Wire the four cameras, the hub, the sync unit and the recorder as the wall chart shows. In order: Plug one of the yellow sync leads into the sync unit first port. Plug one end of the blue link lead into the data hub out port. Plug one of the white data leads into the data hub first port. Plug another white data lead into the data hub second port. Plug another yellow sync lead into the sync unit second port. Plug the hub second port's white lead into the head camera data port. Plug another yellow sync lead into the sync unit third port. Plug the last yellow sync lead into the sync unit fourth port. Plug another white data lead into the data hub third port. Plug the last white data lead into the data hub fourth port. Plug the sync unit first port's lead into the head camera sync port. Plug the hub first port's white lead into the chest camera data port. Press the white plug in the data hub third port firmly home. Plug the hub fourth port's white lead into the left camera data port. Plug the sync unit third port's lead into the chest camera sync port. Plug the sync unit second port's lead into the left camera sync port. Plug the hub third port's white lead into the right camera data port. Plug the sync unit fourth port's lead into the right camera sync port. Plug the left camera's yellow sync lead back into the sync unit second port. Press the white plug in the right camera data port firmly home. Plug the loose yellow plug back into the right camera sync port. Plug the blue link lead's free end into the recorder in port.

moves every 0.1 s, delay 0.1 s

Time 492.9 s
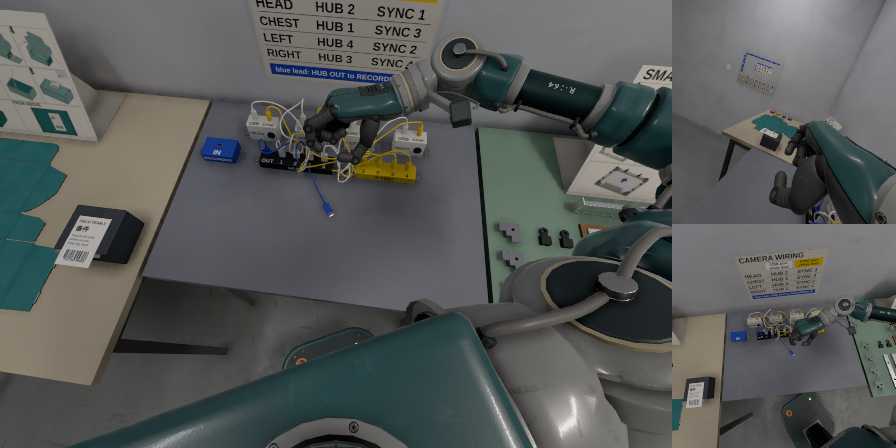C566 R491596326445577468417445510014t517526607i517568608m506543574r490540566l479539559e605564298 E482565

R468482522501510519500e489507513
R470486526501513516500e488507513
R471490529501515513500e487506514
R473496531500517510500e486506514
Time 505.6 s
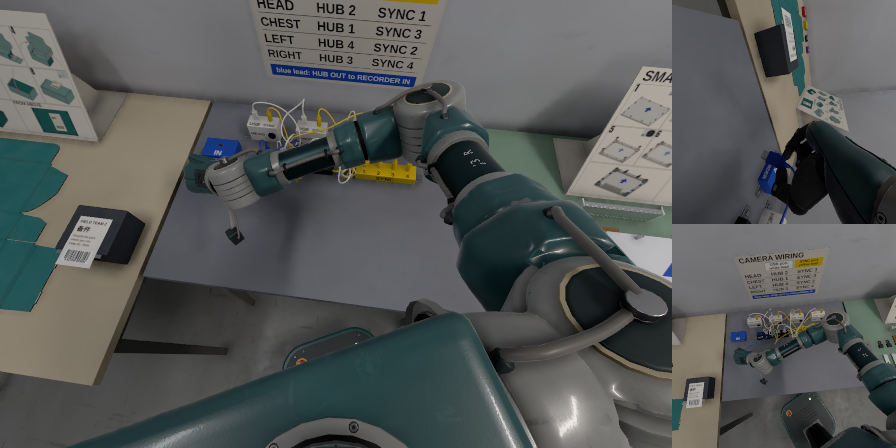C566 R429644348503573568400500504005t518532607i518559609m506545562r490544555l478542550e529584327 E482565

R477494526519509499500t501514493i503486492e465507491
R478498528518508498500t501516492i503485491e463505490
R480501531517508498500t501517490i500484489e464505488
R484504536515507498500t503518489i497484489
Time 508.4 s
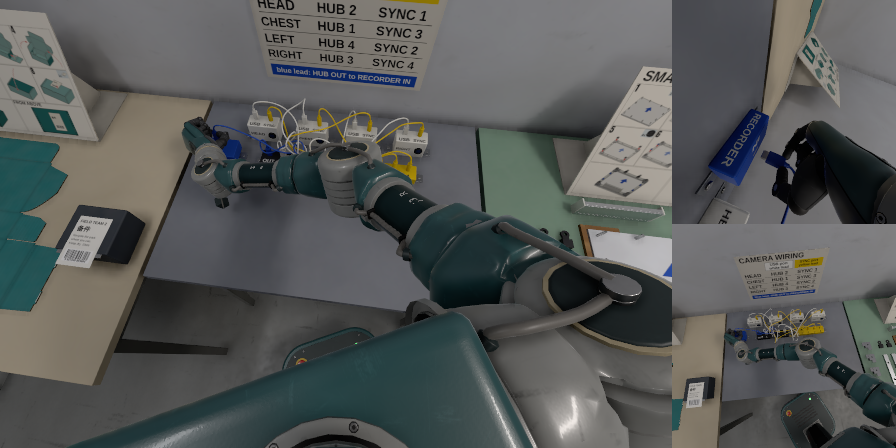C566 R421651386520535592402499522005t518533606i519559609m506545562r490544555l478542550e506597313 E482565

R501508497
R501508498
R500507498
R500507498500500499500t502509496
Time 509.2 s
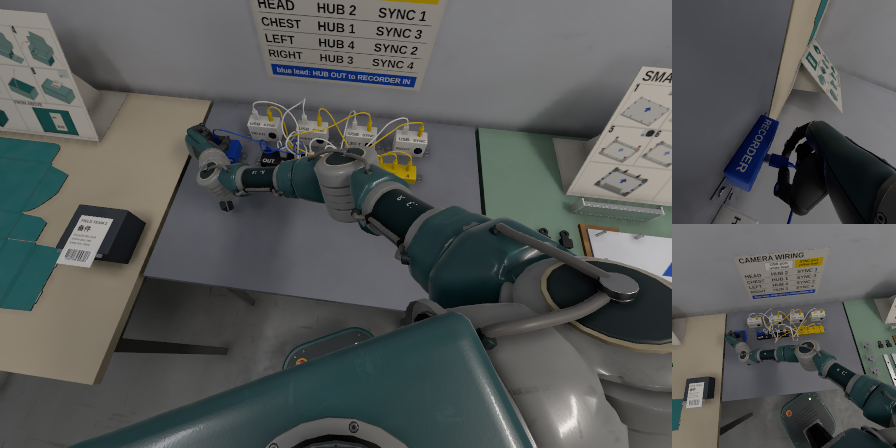C566 R420655386519535592402500520004t516534605i522560609m506545562r490544555l478542550e505598312 E482565

Rt504516492i499481488
Rt505517491i503482489
hold
hold
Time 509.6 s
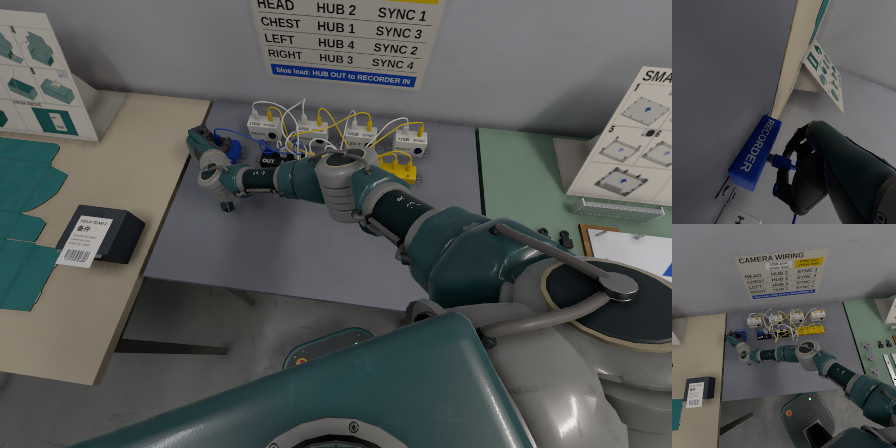C566 R421656385519535592402500520005t517533607i518560609m506545562r490544555l478542550e505598312 E482565

hold
hold
hold
hold
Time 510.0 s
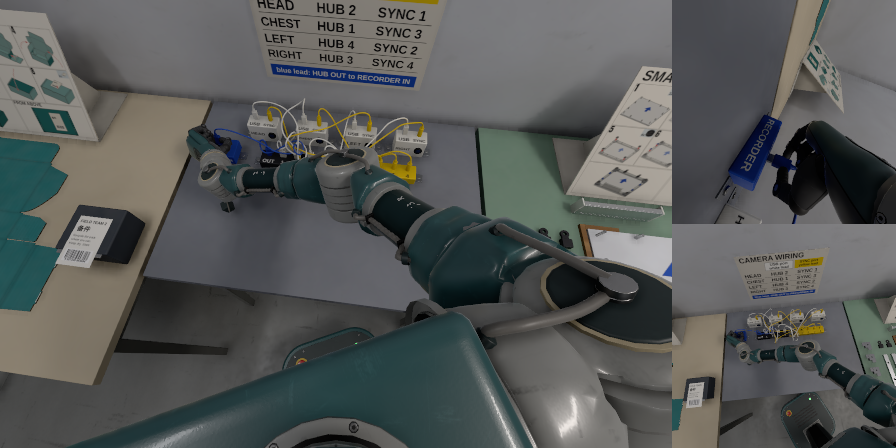C566 R421656385519535592402501520005t517533606i518560609m506545562r490544555l478542550e505598312 E482565

R500500499
R500497499
R501493500
R501490500501499501500t503516492i504484490
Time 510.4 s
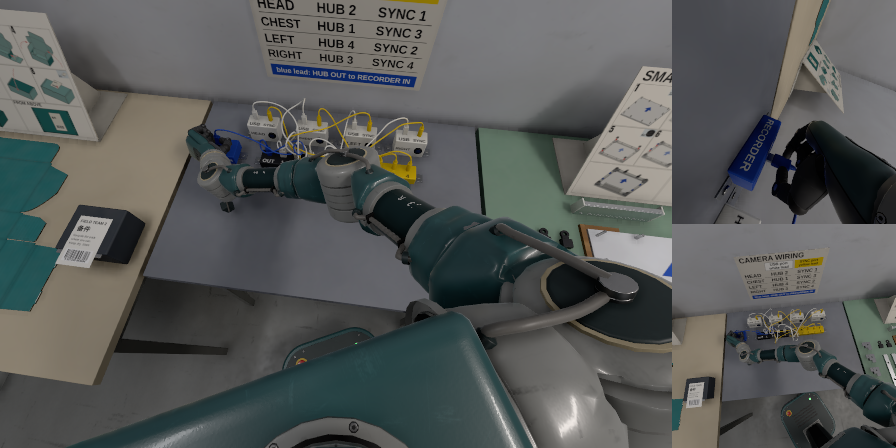C566 R421655385519535592402501520005t519533607i518559609m506545562r490544555l478542550e506598312 E482565

R500490499501496502500t501511494i503489493
R500493499501494503500t500508496i502491495
R501496499501493503500
R500498499500494502500
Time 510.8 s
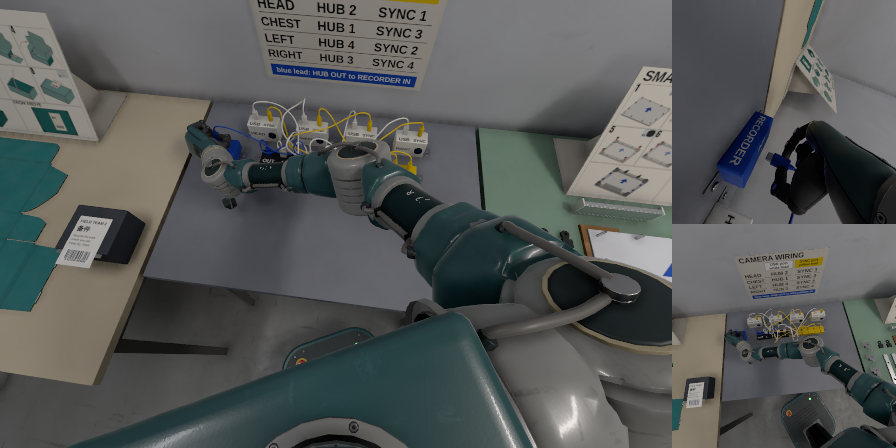C566 R421652385512535593401497514005t519532607i519559609m506545562r490544555l478542550e509598314 E482565

R500499499
hold
hold
hold
hold
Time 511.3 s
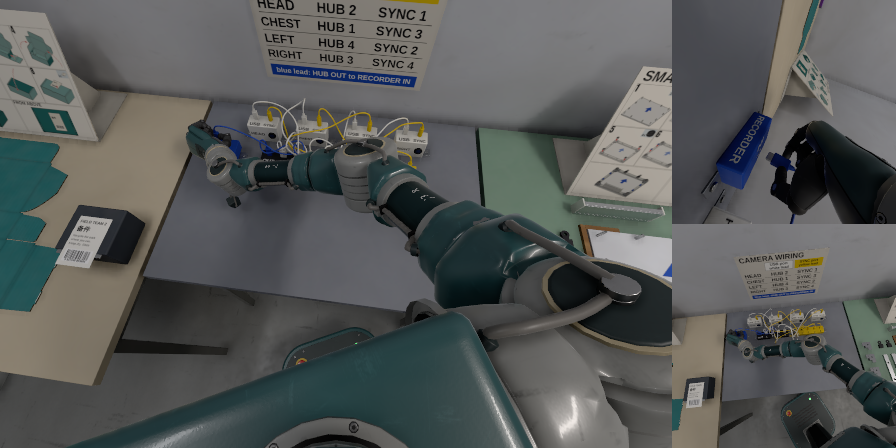C566 R421652385508535593401496510005t519532607i518559609m506545562r490544555l478542550e512597315 E482565

R500501499499500498500
R499502499498499497500
R499503498497499495500
R499505498497499494500
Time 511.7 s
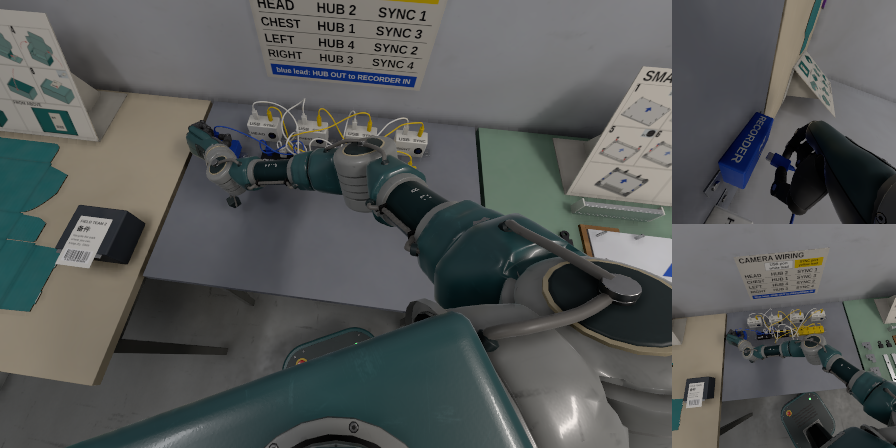C566 R421653385508537593400499509005t519532607i518559609m506545562r490544555l478542550e511597316 E482565

R499506498498499496500
R500506499499499498500
R500506499
R500506499
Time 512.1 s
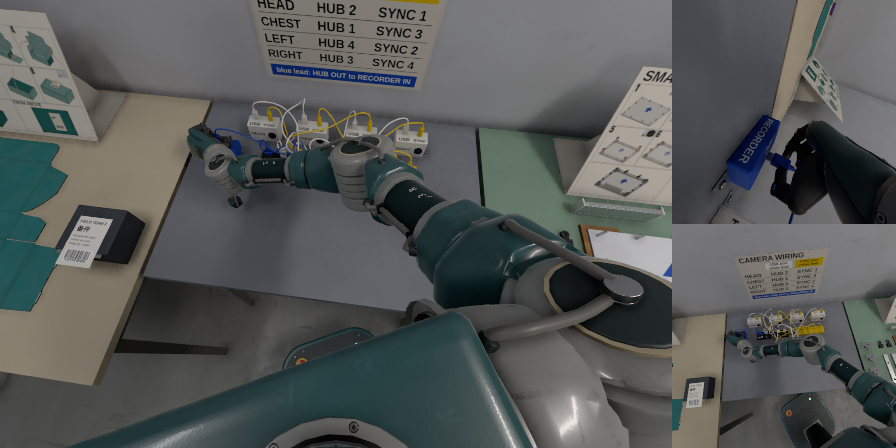C566 R421655385509538592400505508005t519532607i518559609m506545562r490544555l478542550e510596315 E482565

R500507498t500510495
R500507498t501511494i502489494
R500507498t501513493i502487492
R501506499t502515492i503485491
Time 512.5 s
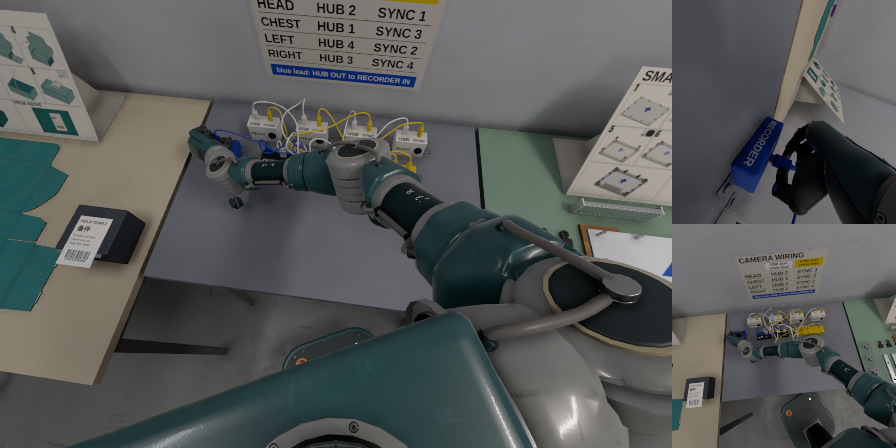C566 R420657385509538592400505508005t517532606i518560609m506545562r490544555l478542550e509597315 E482565

R501506499t503516491i504483490
Rt504518490i504482489
hold
hold
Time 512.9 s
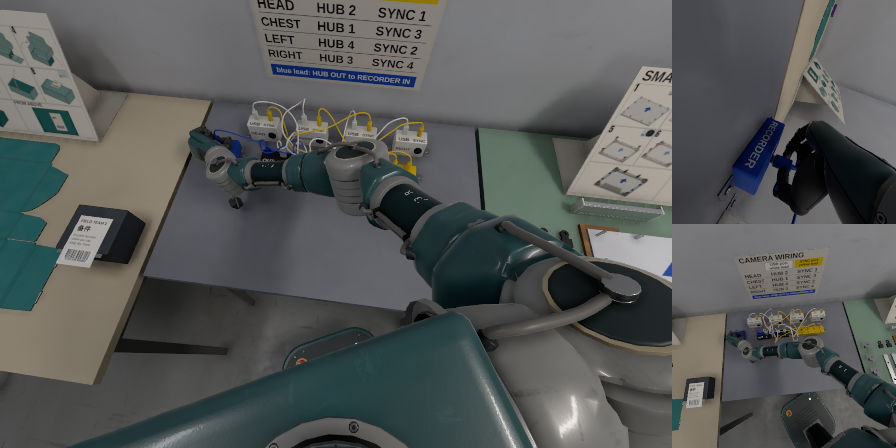C566 R420657386509538592400505508005t516533606i518560609m506545562r490544555l478542550e508597315 E482565

R501504498t502509496i502490495
R501502498t500499500i500499500
R502501498i500501500
R502499499t500498500i500502500
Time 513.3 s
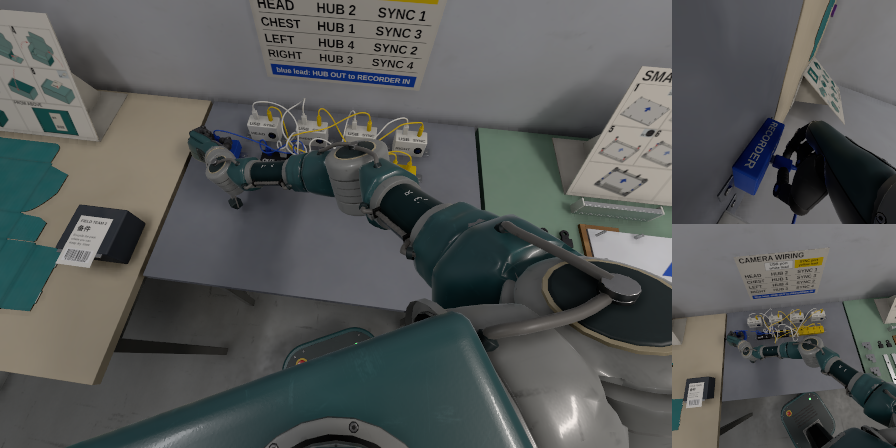C566 R420657385509538592400505508005t516532606i518560609m506545562r490544555l478542550e508597315 E482565

R500494500499501501500t501497501i500503500
R499488501498501502500t500497501
R499486501497500502500t500498500
R499487501497500502500
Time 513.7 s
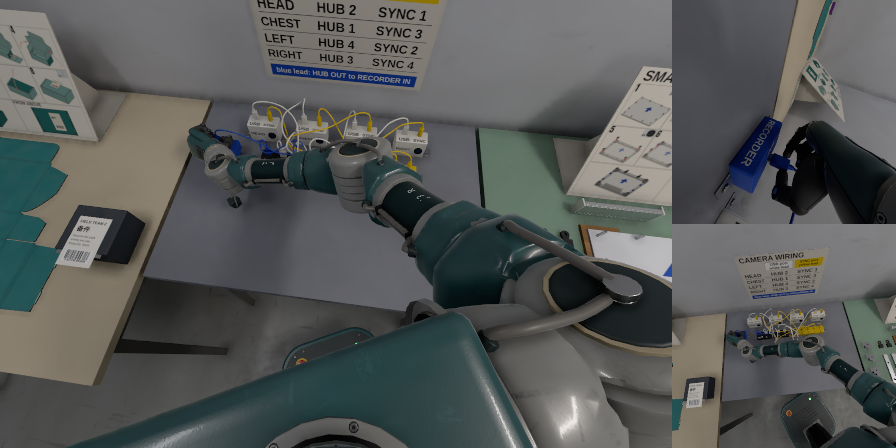C566 R420655385509540591400504509010t516529607i518563609m506545562r490544555l478542550e510596315 E482565

R499491500498500501500t500501499i499501499m500499503r500498502l500499502
Rt501502500i500501499m500499506r500499504l500499503
Rm500500507r500498507l501498506
Rt501503500i501496500m500500509r500498509l501498508
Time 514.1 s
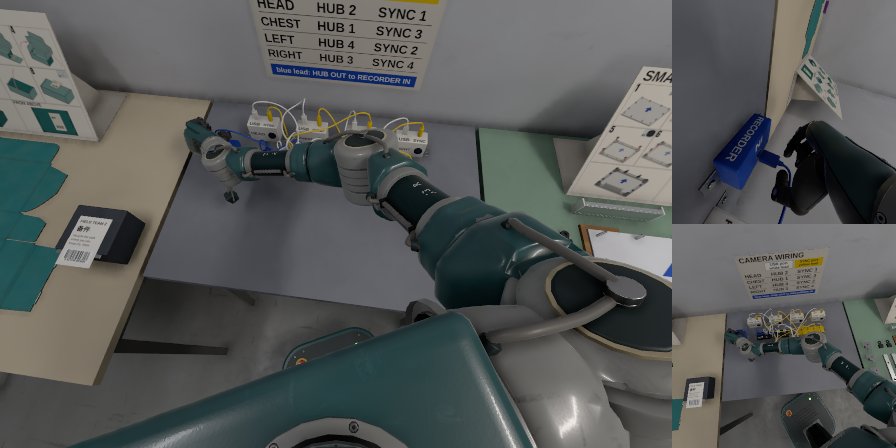C566 R420652386509543590400502508010t517530607i518564608m506544567r490542558l478541553e512595317 E482565

Rt501505500i501495500
R500500499i500495500
Ri500494500
Ri501495500
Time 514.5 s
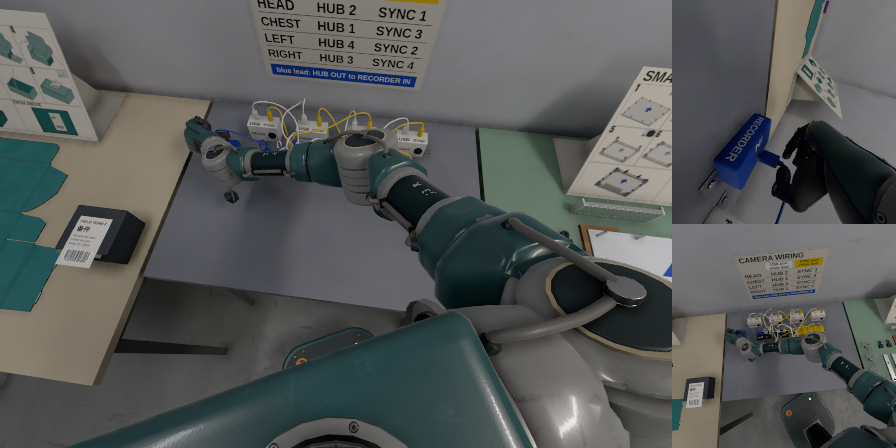C566 R420652386509543590400502508003t518534607i518560608m506544574r490540566l479539560e512595317 E482565

Rt500496500i501494500
Ri501494499
Ri501495499
Ri501495499
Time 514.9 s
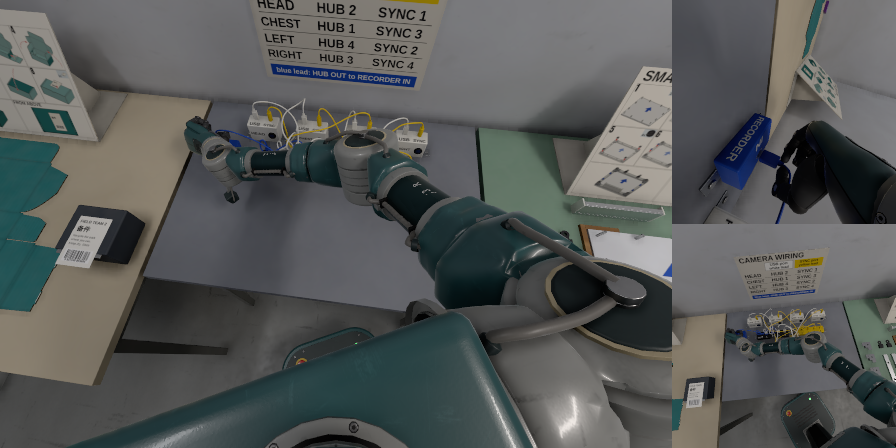C566 R420652386509543590400502508002t518531607i519552608m507544574r490540566l479539560e512595317 E482565

Rt500502499i500499499
Rt500506498i500497498m500500498r500500498l500500498
Ri500497498m500500497r500500497
Rt500505498m500500497l501500497
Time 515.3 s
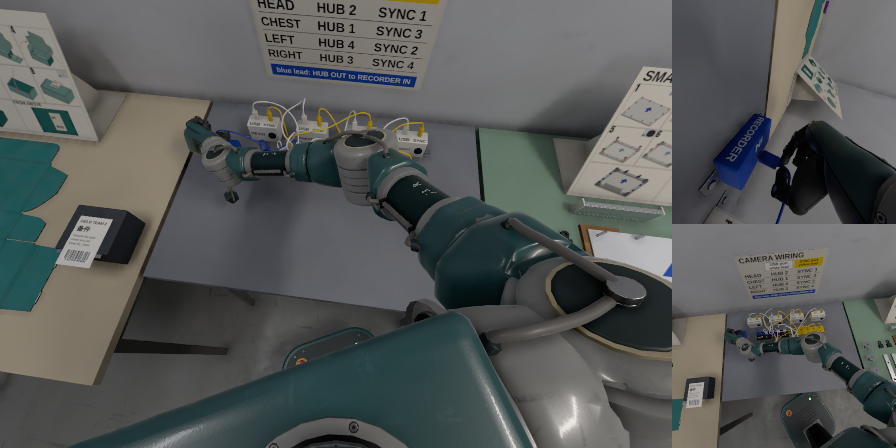C566 R420652386509543590400502508000t518533606i520550607m507544573r490540565l479539559e512595317 E482565

Rt500504498i501495498m500500497r500500497
Rt500504498i501495497m500500497r500500497l501501497
R500500499m500500497
R500501499t501504498m500500497r500500497l500500498
R500503499m500500497r500500497l500500498
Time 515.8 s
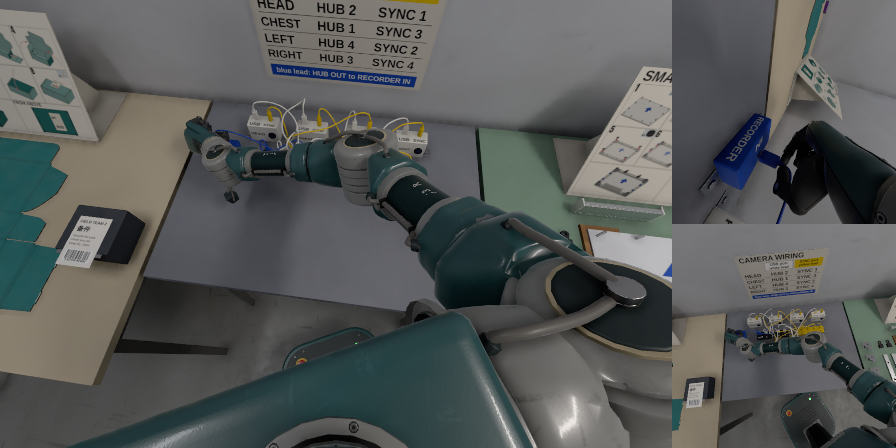C566 R420652386509543590400502508000t517534606i519550608m507544568r491540561l479540555e512595317 E482565

R500505498t501505498i501494497m500500497l500500498
R501507498t501506497i502493496m500500497r499501498l500501498
R502510498t501507497m500500497l500501498
R502512498t502508496i502492495m500501498r500501498
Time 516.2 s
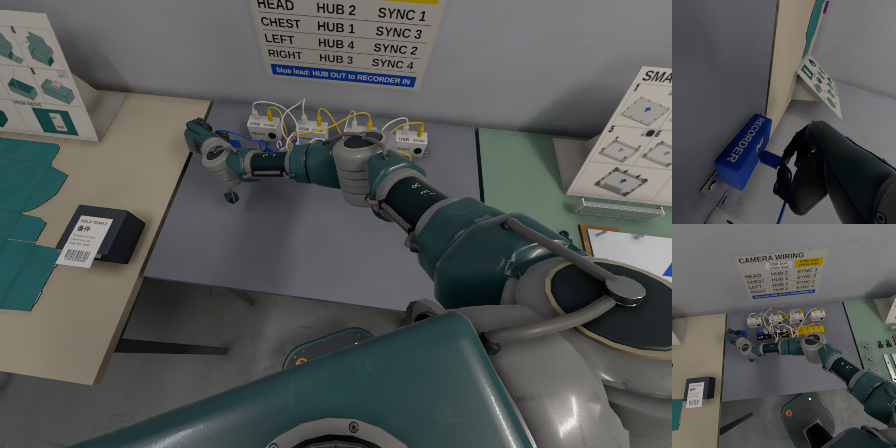C566 R420653386508543590400502508000t517535606i519551608m507544565r490540558l479540553e511595317 E482565

R502513497t502509496i502491495r500501499l500501499
R501511497t502509495i502490494r500501499
R502512497r500501499l500501499
R503512497r500501499
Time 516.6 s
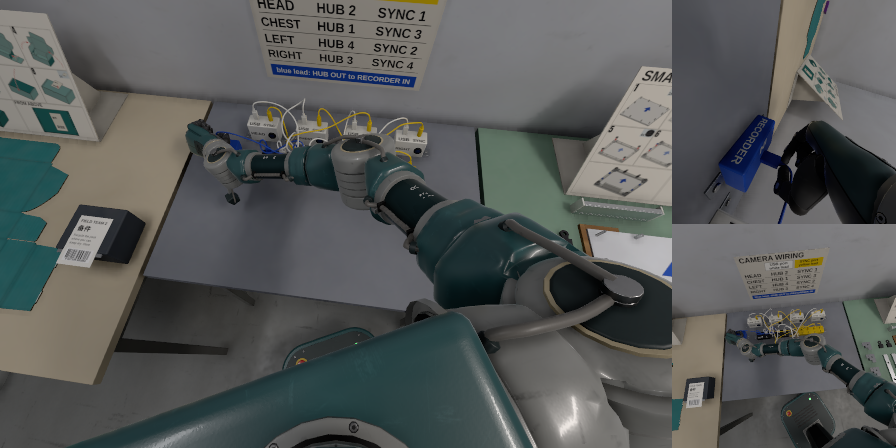C566 R420654387508543590400502508000t517535606i519551607m507545563r490542557l478542551e510596317 E482565

Rr500501499
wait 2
R503510497t502507496i502492495r499500501l500500501
R503508497t501501500i500501499m500500503r500500503l501499504
R503506497t501495500i499512500m500497507r500498508l501498506
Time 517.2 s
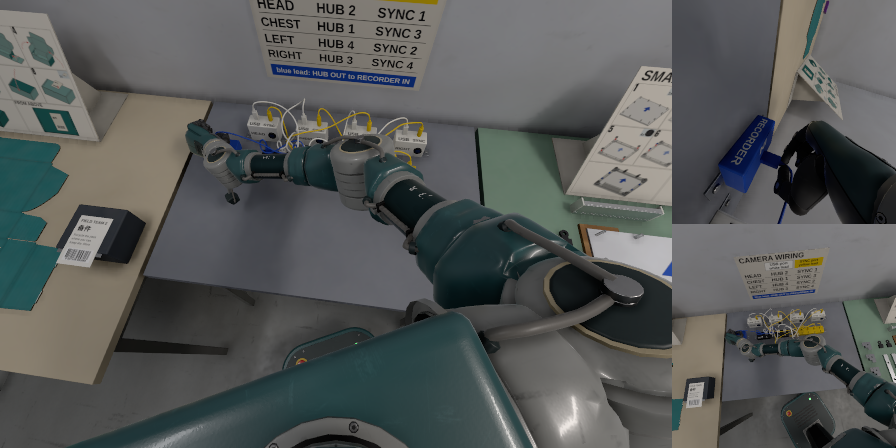C566 R420654387508543590400502508000t517535606i519551607m507545563r490543556l478542551e510596317 E482565

R503504497t501493501i498515501m500499506r500498505l501498506
Rt500492501i498515501r500499503l500499502
Ri498513502m499500502r500500502l500500502
R498502496i499507501m499500505l500500502
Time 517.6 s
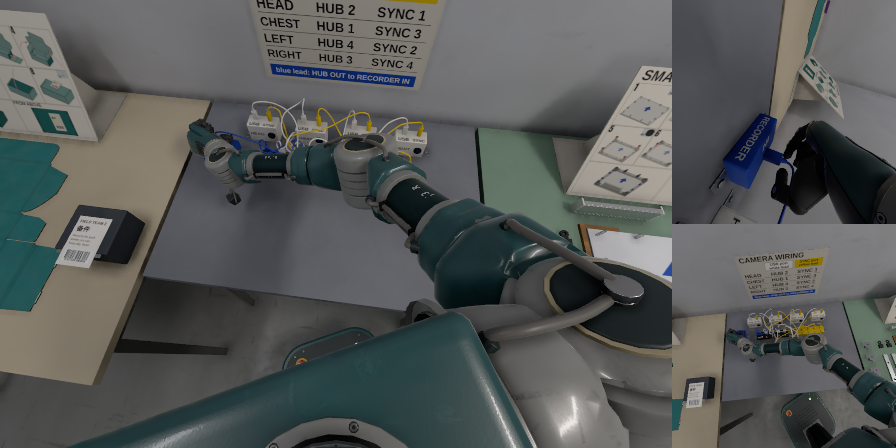C566 R421654386509543590400502509009t517529606i518563607m507544569r490541562l479540557e511596317 E482565

R498497495i500500501r500500502l500499503
R499497492i500497500r500500502l500500501
R500498490l500500501
R499498485i500498500
